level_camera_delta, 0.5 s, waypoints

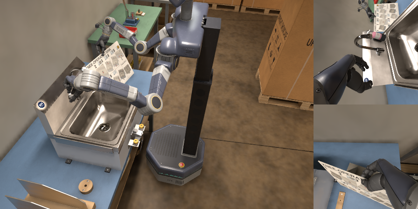R -385 924 1489, 17 71 -69, -81 50 32, 0, tips 15 40 124, 25 51 124, 7 51 125, -10 43 56, -22 42 51. L -376 713 799, -57 82 -7, 26 10 -96, 37, tips 15 -21 124, 24 -73 125, 6 -73 125, -10 -41 66, -22 -39 60. Base. Camera 1927, 1 69 72, 100 -2 0

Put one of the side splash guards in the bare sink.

R484510506500500500501t505536479i496487494m497481488r500501499l500500500 L501500500500500500499t500501500i501500500m500500500r500500500l500500500 B500500500
